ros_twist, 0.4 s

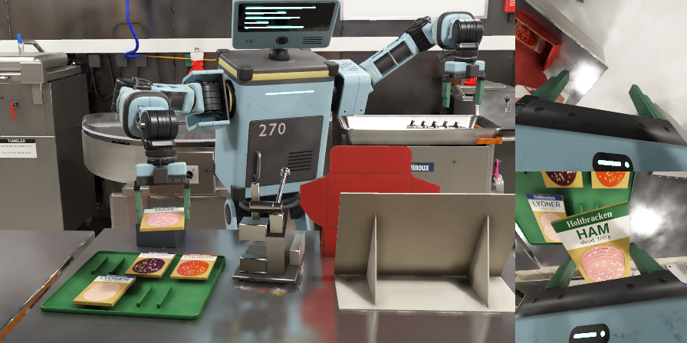R 557 -526 1058, 17 -5 -98, 28 96 0, 94. L 410 435 1245, 0 0 -100, 0 100 0, 110. Base. Camera 1860 -820 1493, -90 36 -24, 38 93 -1

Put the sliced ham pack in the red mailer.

right_twist: {linear: {x: -0.034, y: 0.083, z: 0.201}, angular: {x: 0.01, y: 0.00, z: 0.48}}
right_gripper: {position: 0.086}
left_twist: {linear: {x: 0.000, y: 0.000, z: 0.000}, angular: {x: 0.00, y: 0.00, z: 0.00}}
left_gripper: {position: 0.110}
cmd_vel: {linear: {x: 0.000, y: 0.000}, angular: {z: 0.000}}
